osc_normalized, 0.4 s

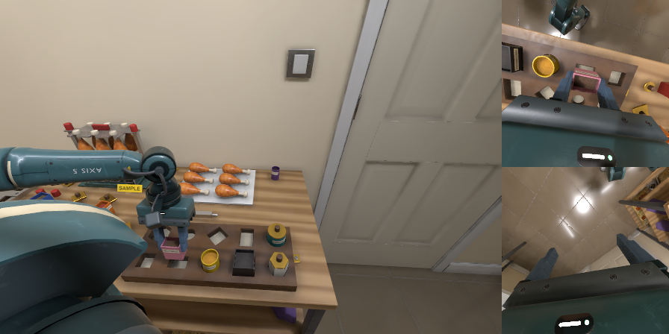R 330 -399 330, 0 0 -100, 0 100 0, 110. L 234 367 100, -19 -11 -98, -51 86 0, 43. Base. Head 34 34. Camera 102 50 524, 68 46 -57, 56 -83 0

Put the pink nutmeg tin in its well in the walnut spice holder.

[0.000, 0.000, 0.000, 0.000, 0.000, 0.000, -1.00, -0.014, 0.001, -0.163, -0.019, 0.003, 0.014, 0.39, 0.000, 0.000, 0.000, 0.000, 0.000]
